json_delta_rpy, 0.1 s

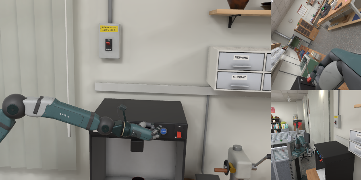R 718 -397 1383, 100 3 3, 4 -93 -37, 0, tips 21 44 81, 17 48 124, 6 44 74. Camera -146 -1231 1814, 64 74 -22, 76 -65 2

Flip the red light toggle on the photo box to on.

{"arm": {"position": {"x": 6.7, "y": -7.0, "z": -19.6}, "rotation": {"roll": 0.6, "pitch": 0.3, "yaw": -0.2}}}
